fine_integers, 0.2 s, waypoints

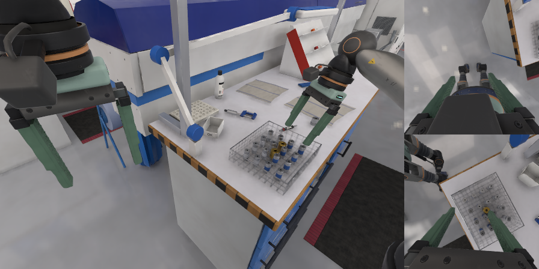R 382 -484 169, 8 29 -95, 96 -29 0, 80. L 348 -5 297, 0 0 -100, 0 -100 0, 80. Camera 116 -40 496, 70 -37 -61, -46 -89 0
38247,-48445,16949,-23513,-17517,-3647,8000,34754,-492,29689,31412,28,16,8000

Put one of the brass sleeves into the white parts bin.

40521,-48203,16270,-25056,-15599,-2486,8000,34798,-485,29696,31397,34,11,8000
